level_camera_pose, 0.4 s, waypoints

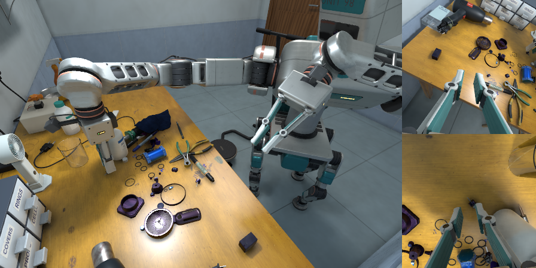R -283 437 407, -6 100 -1, -64 -3 77, 26. L 151 309 358, -62 66 -42, -65 -14 75, 21. Camera 1234, 0 62 78, 100 0 0
R429609352494600499436497577026 L538577340438566458435486575021

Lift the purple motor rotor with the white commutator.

R424617350494600498438498579026
